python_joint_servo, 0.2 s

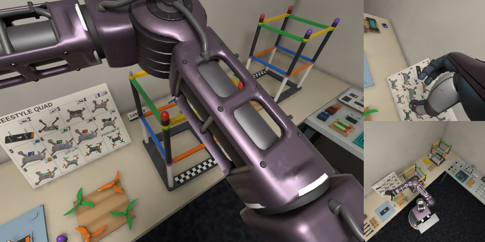R joints 113 -5 -90 89 76 -66 56, 443 235 1219, 11 -1 -99, 70 71 7, 36, tips 13 15 104, 20 63 105, 5 63 105, -8 33 56, -18 33 50. Torso joints 760. Base. Head -23 47. Camera 124 -28 1481, 63 -27 -73, -39 -92 0
arm.servo_j([1.966, -0.088, -1.579, 1.553, 1.330, -1.146, 0.971])
arm.gripper.move(0.036)
arm.move_thumb(0.013, 0.015, 0.104)
arm.move_index(0.020, 0.063, 0.105)
arm.move_middle(0.005, 0.063, 0.105)
arm.move_ring(-0.008, 0.033, 0.056)
arm.move_little(-0.018, 0.033, 0.050)
torso.move(0.760)
base.move(0.000, 0.000, 0.000)
head.move(-0.398, 0.821)

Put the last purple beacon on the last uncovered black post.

arm.servo_j([1.967, -0.086, -1.578, 1.556, 1.330, -1.147, 0.973])
arm.move_thumb(0.013, 0.014, 0.105)
arm.move_ring(-0.009, 0.034, 0.055)
base.move(0.003, 0.036, -0.031)
head.move(-0.399, 0.823)
